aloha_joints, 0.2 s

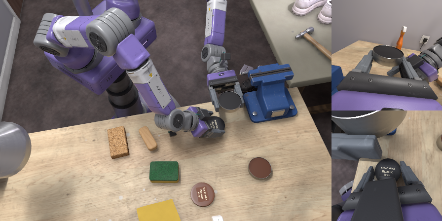R joints -16 62 -30 92 -91 -43 45, 580 -42 30, 35 62 -70, 87 -50 0, 75. L joints 40 76 46 102 117 32 -28, 607 -3 127, 71 -70 0, -70 -71 0, 70. Torso joints 285. Camera 801 -473 920, -38 36 -85, 79 60 -10
[0.696, 1.329, 0.809, 1.775, 2.034, 0.555, -0.491, 0.75, -0.284, 1.074, -0.530, 1.610, -1.580, -0.756, 0.778, 0.80, 0.285]

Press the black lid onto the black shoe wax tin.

[0.696, 1.330, 0.809, 1.774, 2.034, 0.555, -0.490, 0.64, -0.273, 1.078, -0.580, 1.495, -1.682, -0.792, 0.944, 0.69, 0.285]
